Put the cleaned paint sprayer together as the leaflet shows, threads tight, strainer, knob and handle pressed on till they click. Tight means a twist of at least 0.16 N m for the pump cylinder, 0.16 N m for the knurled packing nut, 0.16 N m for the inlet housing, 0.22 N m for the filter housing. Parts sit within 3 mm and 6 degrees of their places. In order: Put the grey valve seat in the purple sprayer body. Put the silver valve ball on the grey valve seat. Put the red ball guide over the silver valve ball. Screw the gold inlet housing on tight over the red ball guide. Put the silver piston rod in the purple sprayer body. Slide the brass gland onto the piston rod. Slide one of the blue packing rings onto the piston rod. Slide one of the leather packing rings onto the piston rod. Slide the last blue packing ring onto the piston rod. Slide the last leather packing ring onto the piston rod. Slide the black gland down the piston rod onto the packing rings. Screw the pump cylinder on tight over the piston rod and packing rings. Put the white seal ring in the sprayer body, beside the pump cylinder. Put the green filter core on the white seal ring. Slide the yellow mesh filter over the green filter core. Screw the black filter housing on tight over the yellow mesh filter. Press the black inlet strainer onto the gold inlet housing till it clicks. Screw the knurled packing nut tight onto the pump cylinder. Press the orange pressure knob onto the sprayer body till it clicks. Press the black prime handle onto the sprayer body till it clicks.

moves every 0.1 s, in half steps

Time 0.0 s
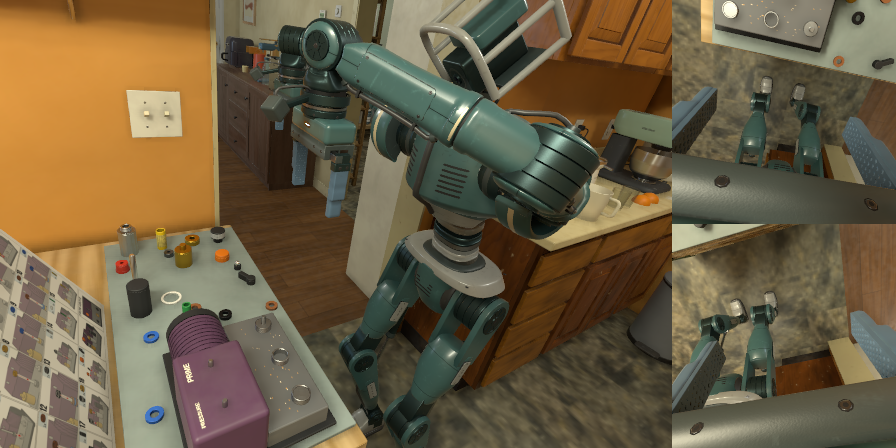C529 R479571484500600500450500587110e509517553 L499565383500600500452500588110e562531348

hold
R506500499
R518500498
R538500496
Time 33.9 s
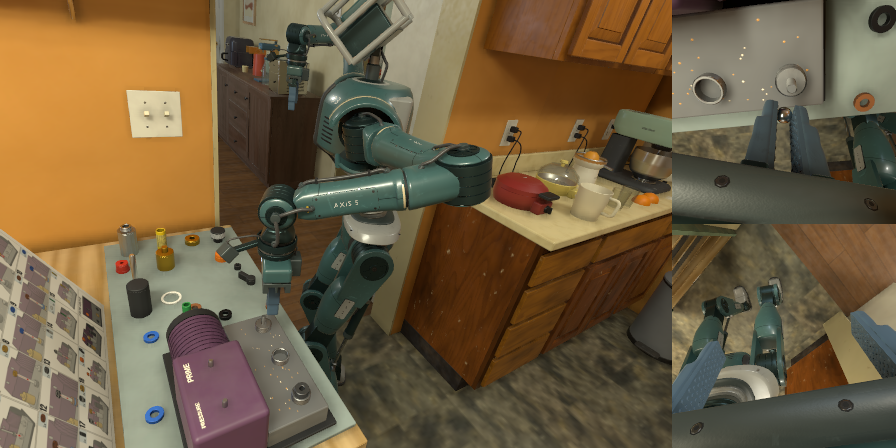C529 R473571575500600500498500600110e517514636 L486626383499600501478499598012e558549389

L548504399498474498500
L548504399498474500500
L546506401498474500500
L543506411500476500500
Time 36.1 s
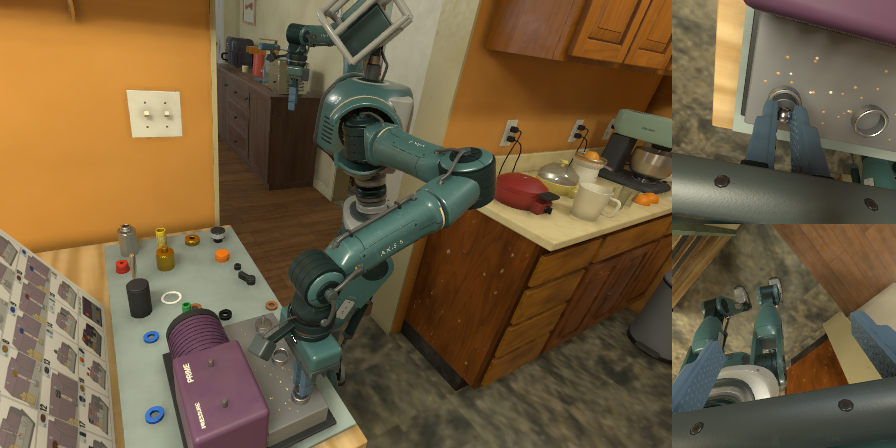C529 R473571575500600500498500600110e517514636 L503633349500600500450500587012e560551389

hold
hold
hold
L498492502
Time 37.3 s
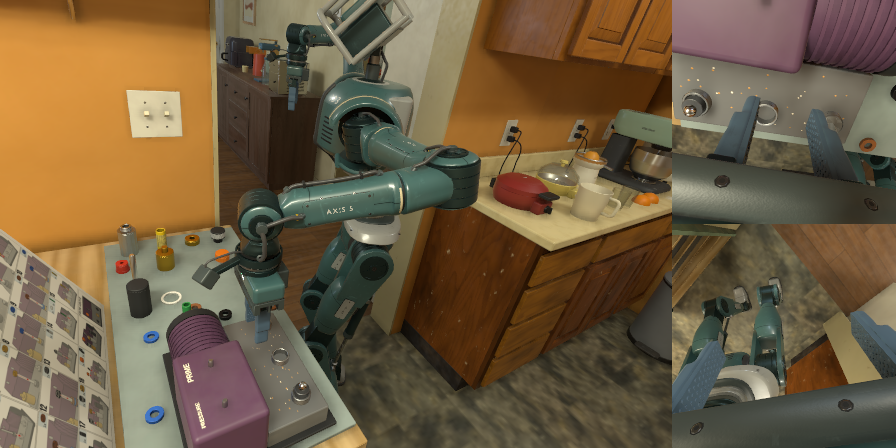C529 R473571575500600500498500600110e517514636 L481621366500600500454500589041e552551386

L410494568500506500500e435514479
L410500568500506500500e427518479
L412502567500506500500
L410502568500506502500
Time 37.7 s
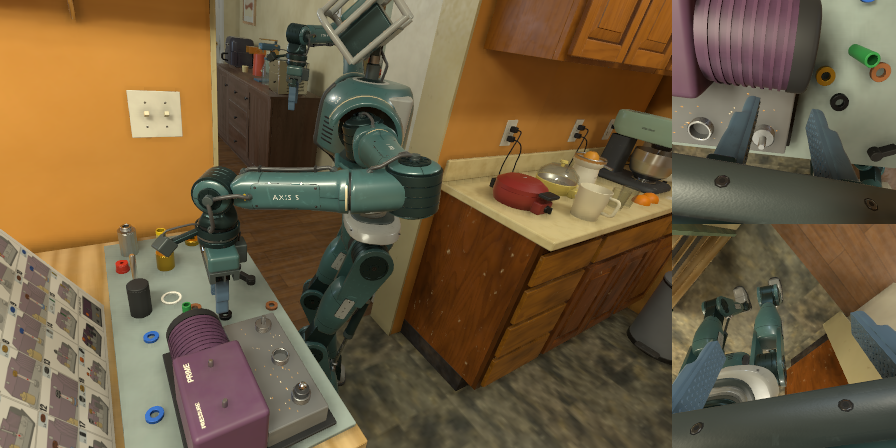C529 R473571575500600500498500600110e517514636 L462620380500600500458500591041e536555381

L412504567500506502500
L411502570502506500500
L413504569502506500500
L410504568500506502500
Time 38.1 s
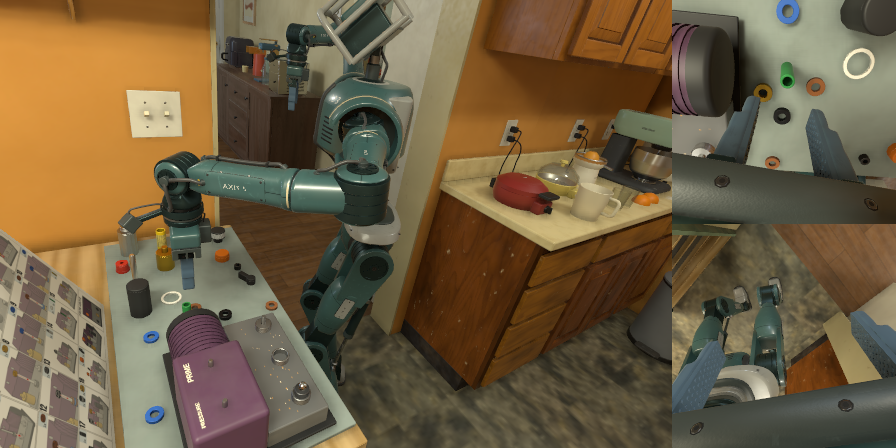C529 R473571575500600500498500600110e517514636 L441621396500600500463500593041e517560380

L412504567
L410504568500506500500
L410504568500506500500e399516535
L410504568500506500500e406508540
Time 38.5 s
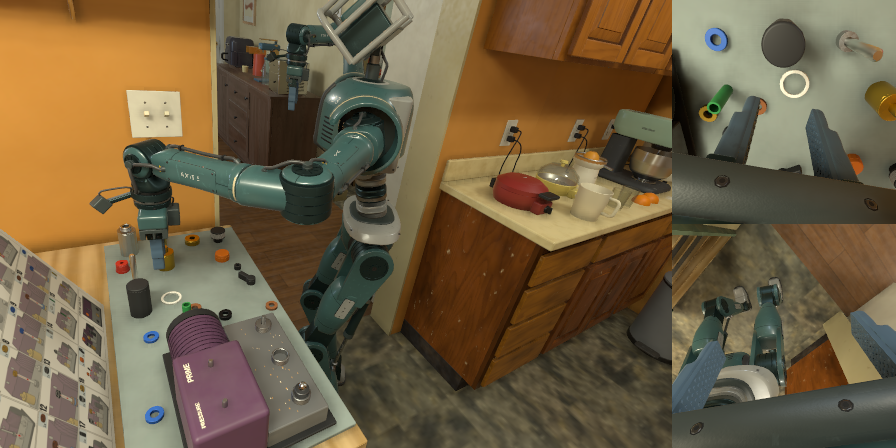C529 R473571575500600500498500600110e517514636 L424622408500600500466500594041e496564385

L412504567500506502500e406512548
L412506567500506502500e409516556
L412512567500506502500e416512561
L416524565500506502500
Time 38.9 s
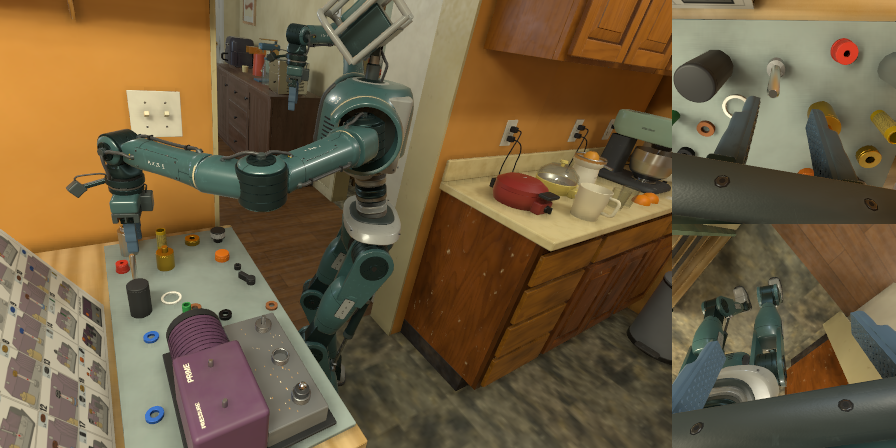C529 R473571575500600500498500600110e517514636 L405623422500600501470499595041e476567397

L424542560498506500500
L437558549498504500500
L453564535500504502500
L470556521
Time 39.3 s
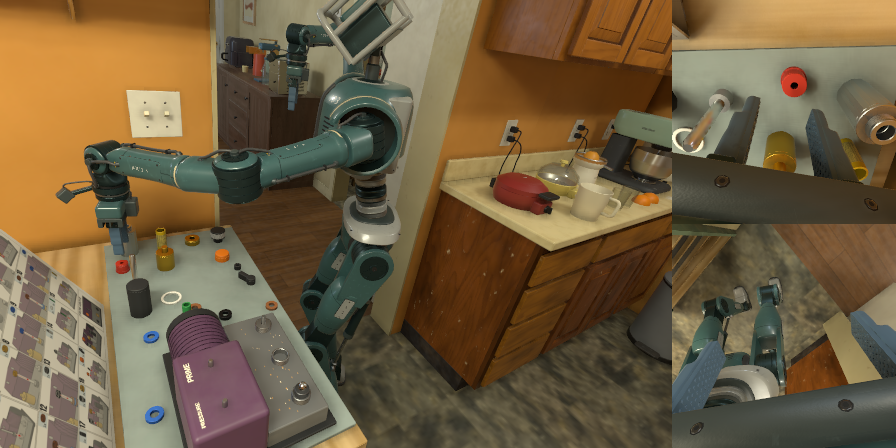C529 R473571575500600500498500600110e517514636 L391633433500600500473500596041e463572411

L483540512
L490522505
L496510502
hold
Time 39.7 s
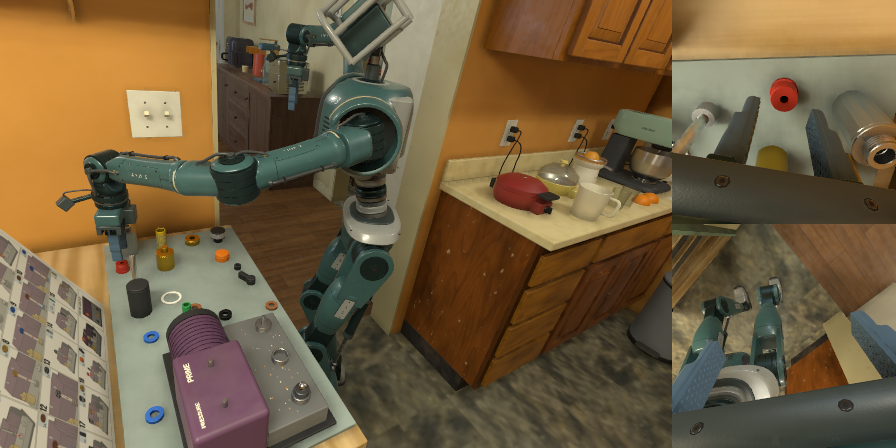C529 R473571575500600500498500600110e517514636 L389639435500600500474500596041e461574415

hold
hold
L500514500
L500530500
L500542500
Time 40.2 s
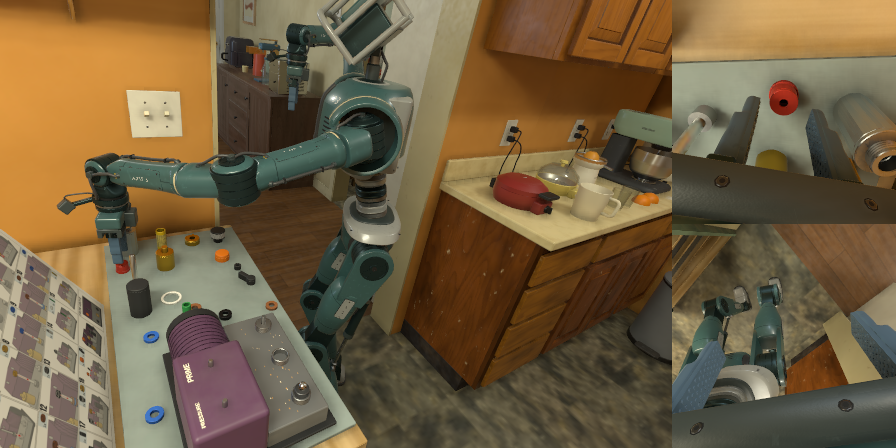C529 R473571575500600500498500600110e517514636 L389641435499600500474499596041e461576415

L500544498
L500534500
L500520500
L498508500
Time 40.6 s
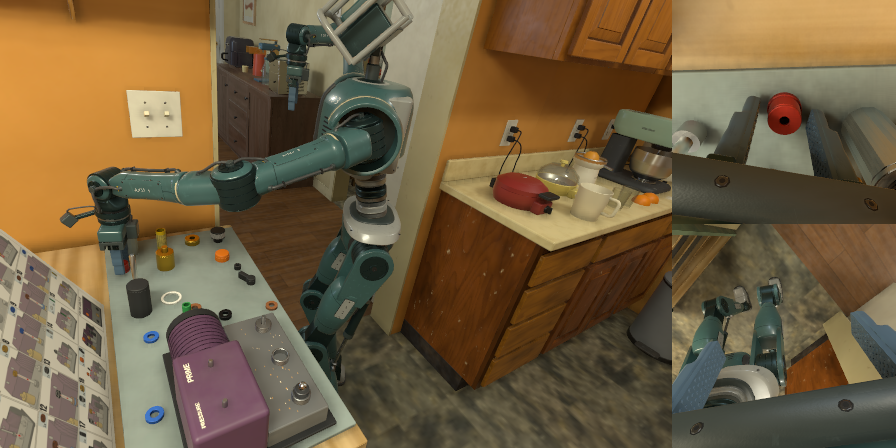C529 R473571575500600500498500600110e517514636 L389649435500600500474499596041e461579417

hold
L500500500
L500500502500500500479
hold
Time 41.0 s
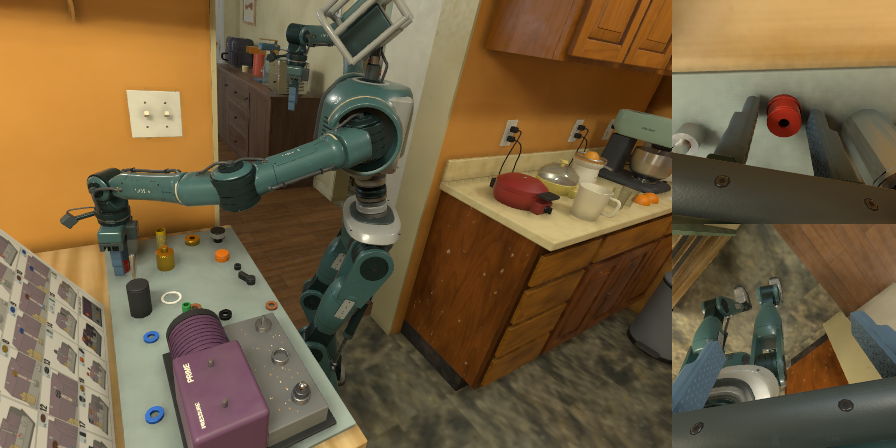C529 R473571575500600500498500600110e517514636 L389650435499600500474499596038e461579417

hold
hold
hold
hold
L500486500
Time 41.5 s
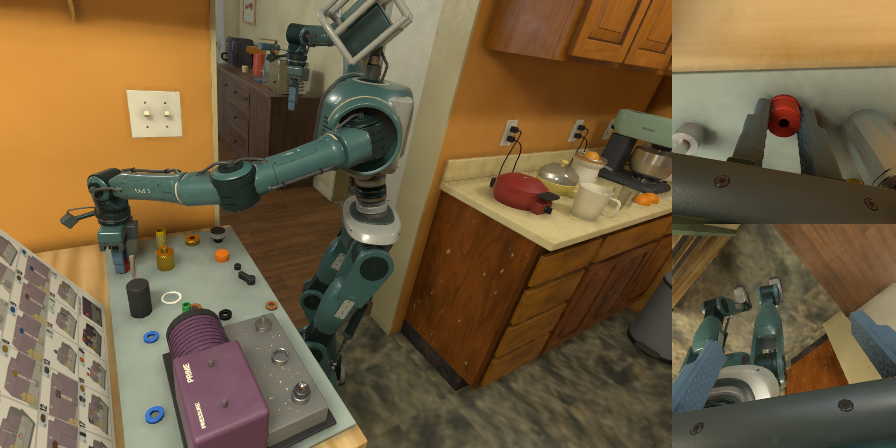C529 R473571575500600500498500600110e517514636 L389650435499600500474499596025e461579418

L502468498e501476488
L506438495e504466477
L511416491e511462469
L528408479
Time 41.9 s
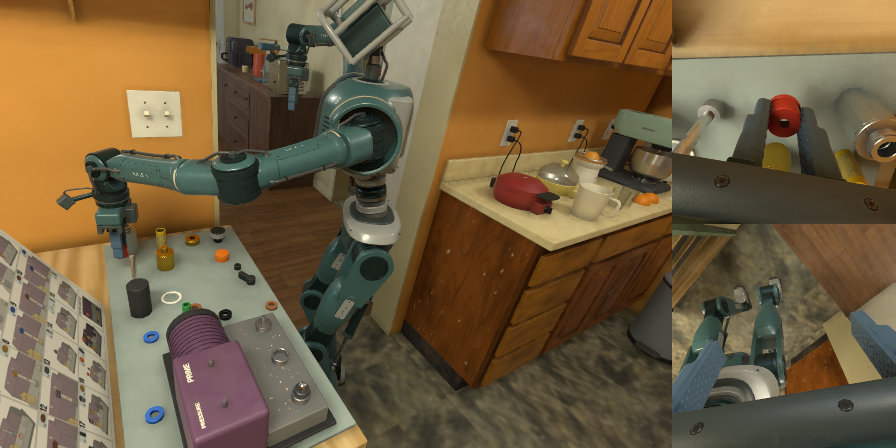C529 R473571575500600500498500600110e517514636 L390635433499600500474500597025e462573413

L545414465500498498500
L560430454500494498500
L571446446500492498500
L580468439
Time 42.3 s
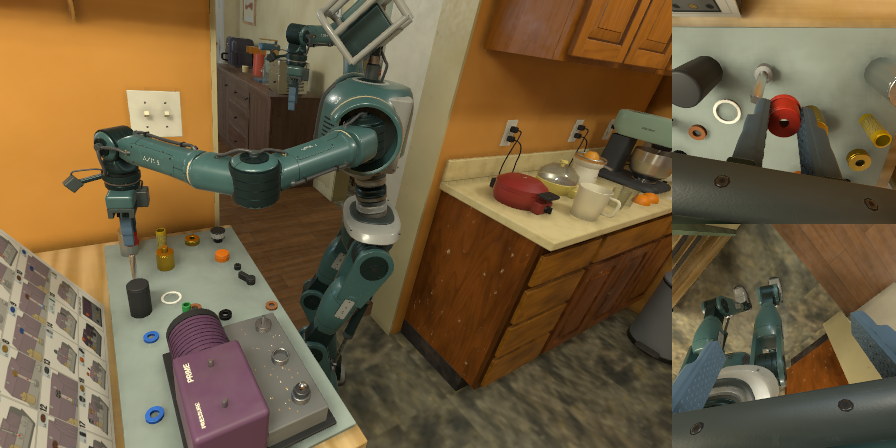C529 R473571575500600500498500600110e517514636 L404621423499600500470500595024e473567400

L584486435502496500500
L588496433502494500500
L588496433500494498500
L586496435500494498500
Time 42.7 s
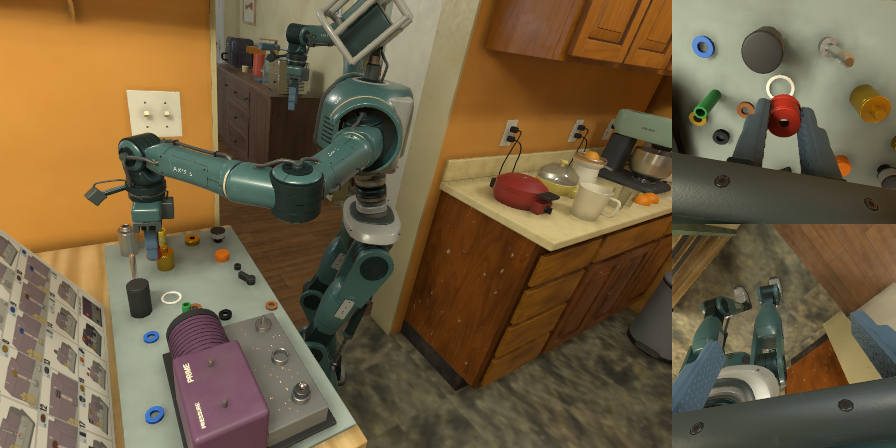C529 R473571575500600500498500600110e517514636 L422620410499600500467500594024e492565387

L586496435500494498500
L586496433500494498500
L588496433500494500500
L586496433500494500500
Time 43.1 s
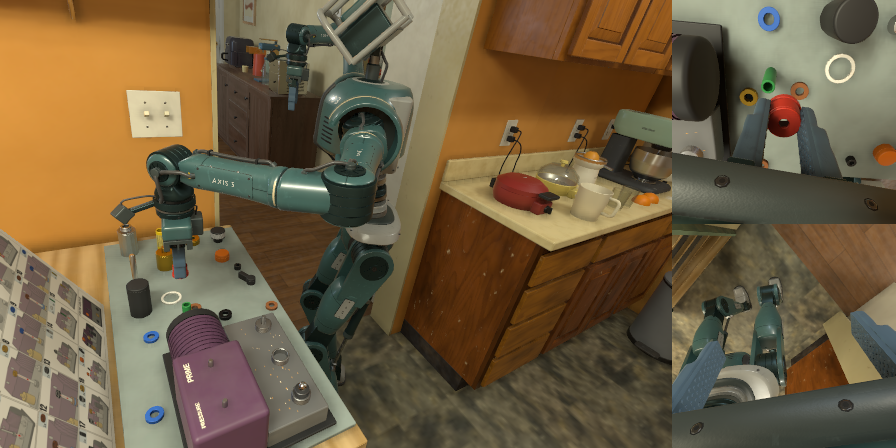C529 R473571575500600500498500600110e517514636 L440619396499600500462500593024e512561381

L586496433500494498500
L586496435500494498500
L588498435500494500500e591476503
L586496435e589482509
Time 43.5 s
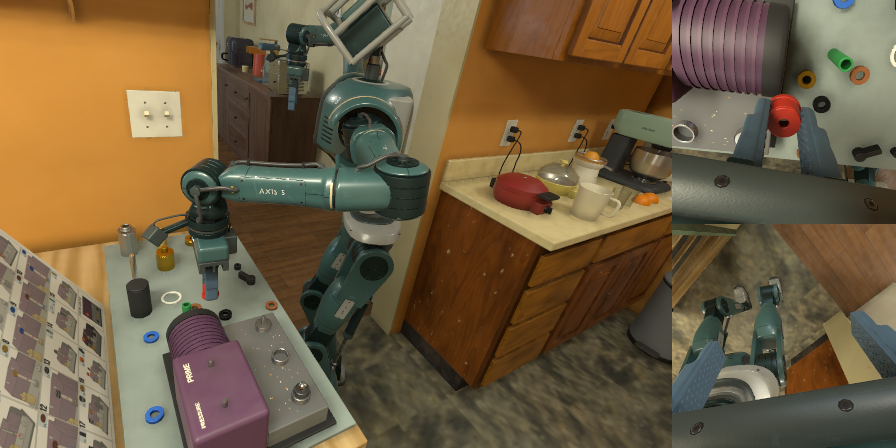C529 R473571575500600500498500600110e517514636 L459618382499600500459500591024e532555381

L586496435500496500500
L586498433500494498500
L586500433500494498500
L586504433500494500500
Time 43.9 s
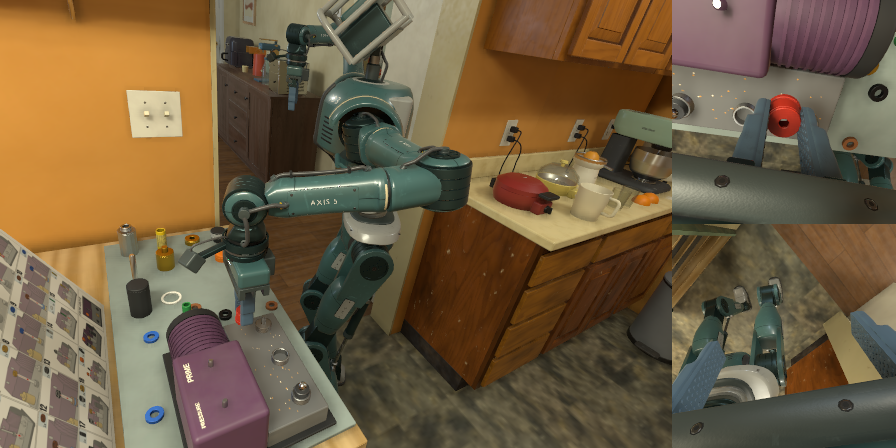C529 R473571575500600500498500600110e517514636 L475618370500600500456500590024e548552384

L586510435500492500500e559494522
L584518437
L582522437500494498500
L573520444
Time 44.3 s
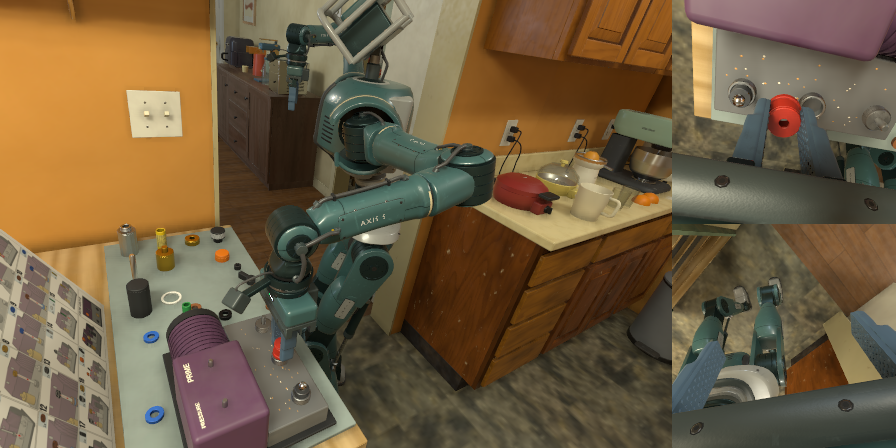C529 R473571575500600500498500600110e517514636 L495622355500600500451500587024e559550389

L558516456498496500500
L539510470
L524506481500498500500
L511504491
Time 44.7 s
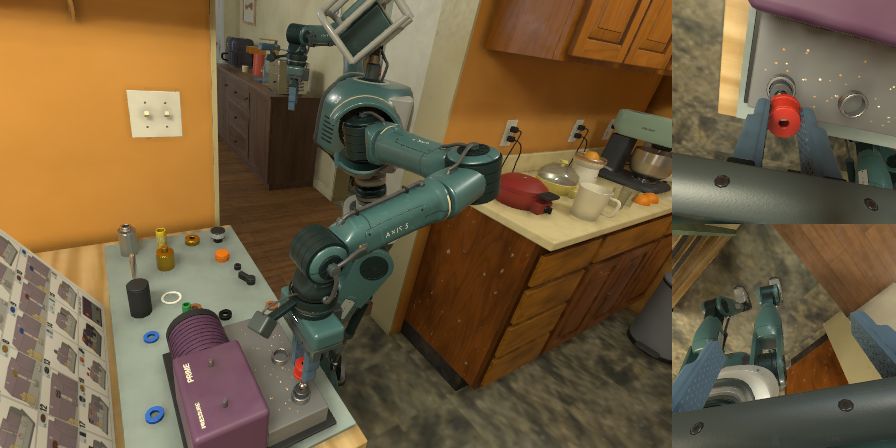C529 R473571575500600500498500600110e517514636 L502624349500600500450500587024e562550391

hold
L500500500
hold
L500500500
L500510498
L500520498
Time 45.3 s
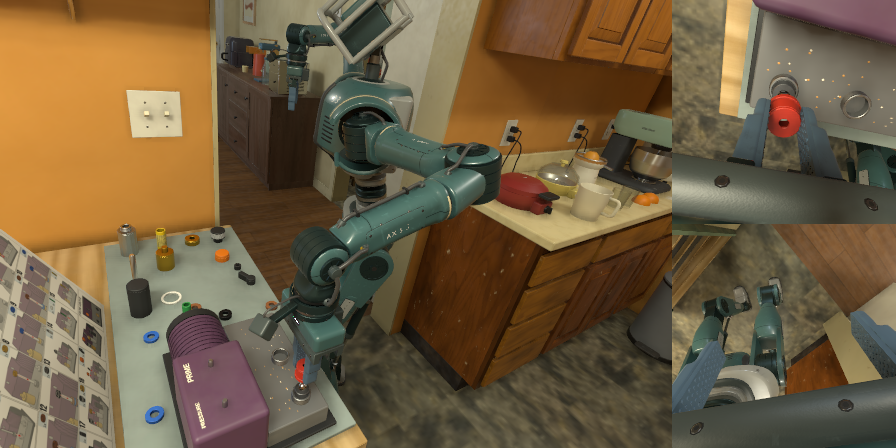C529 R473571575500600500498500600110e517514636 L503625349500600500450500586024e562550391

L500522498
L500518500
L500516500
L498516500
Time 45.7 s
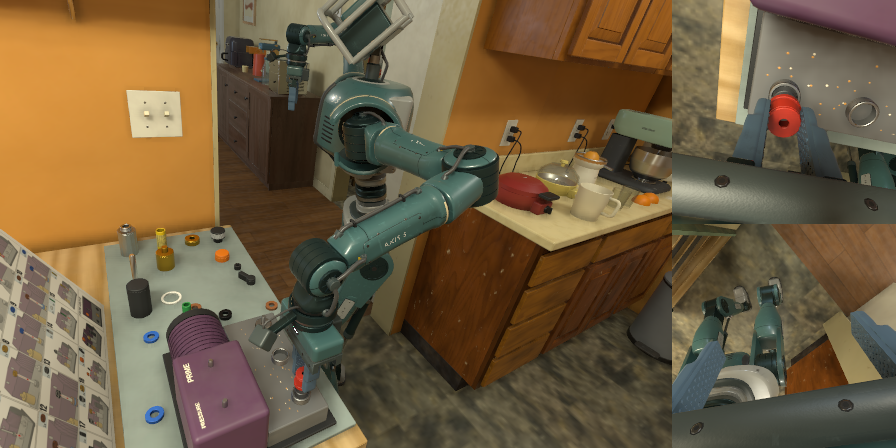C529 R473571575500600500498500600110e517514636 L503629349500600500450500586024e561550390

L500516500
L500514500
L500514500
L500512500
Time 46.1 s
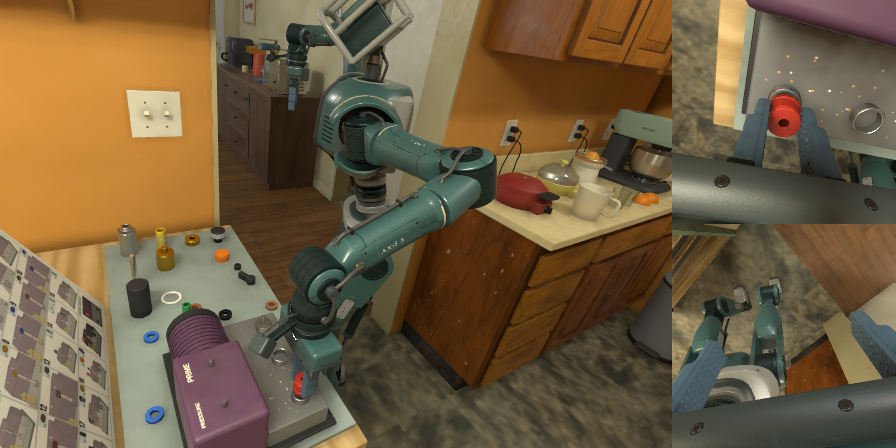C529 R473571575500600500498500600110e517514636 L502632349500600500450500586024e560551390

L500508500
hold
hold
L500502500500500500514
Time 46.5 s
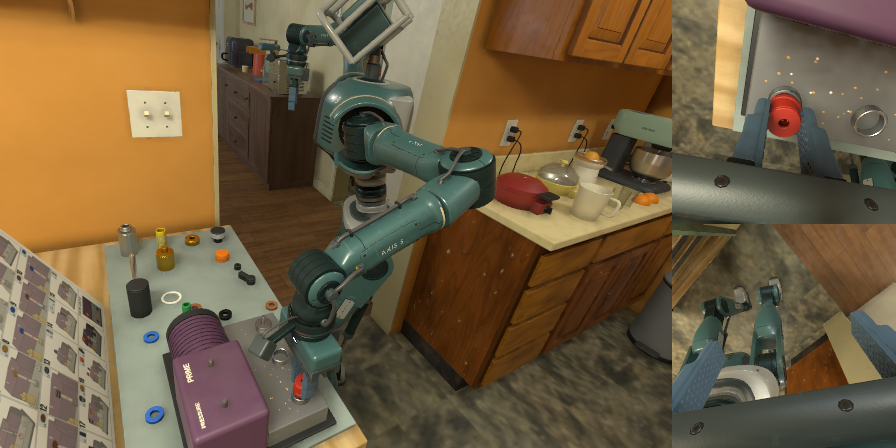C529 R473571575500600500498500600110e517514636 L502633349500600500450500586024e560551389

hold
hold
hold
L500492500
